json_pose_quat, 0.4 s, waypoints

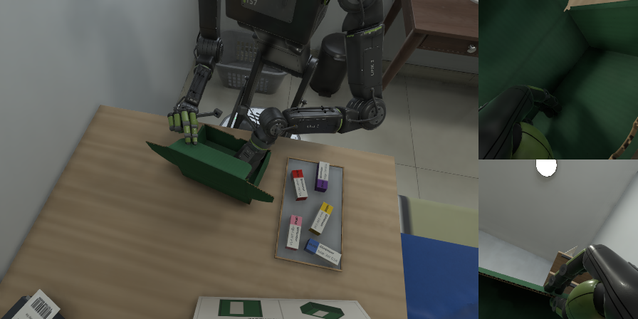R 516 -3 198, 80 60 8, -8 -2 100, 0, tips 10 41 123, 25 52 126, 9 59 127, -11 43 56, -22 42 51. L 458 113 16, 1 -1 -100, -95 32 -1, 77, tips 14 1 124, 24 -91 125, 6 -91 124, -10 -40 65, -21 -39 58. Base. Camera 778 271 798, -41 -20 -89, -48 88 2
{"right": {"position": [0.516, -0.003, 0.198], "rotation": [0.339, 0.296, 0.612, 0.651], "gripper": 0.000, "thumb": [0.010, 0.041, 0.123], "index": [0.025, 0.052, 0.126], "middle": [0.009, 0.059, 0.127], "ring": [-0.011, 0.043, 0.056], "little": [-0.022, 0.042, 0.051]}, "left": {"position": [0.458, 0.113, 0.016], "rotation": [0.002, -0.585, 0.811, -0.005], "gripper": 0.077, "thumb": [0.014, 0.001, 0.124], "index": [0.024, -0.091, 0.125], "middle": [0.006, -0.091, 0.124], "ring": [-0.010, -0.040, 0.065], "little": [-0.021, -0.039, 0.058]}, "base": [0.000, 0.000, 0.000]}

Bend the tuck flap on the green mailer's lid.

{"right": {"position": [0.518, -0.003, 0.197], "rotation": [0.339, 0.295, 0.612, 0.651], "thumb": [0.020, 0.062, 0.114], "index": [0.020, 0.039, 0.120], "middle": [0.005, 0.035, 0.114], "ring": [-0.011, 0.044, 0.055]}, "left": {"position": [0.455, 0.116, 0.001], "rotation": [0.001, -0.586, 0.810, -0.003], "gripper": 0.062, "thumb": [0.015, -0.004, 0.125], "index": [0.024, -0.091, 0.126], "middle": [0.006, -0.091, 0.125]}}
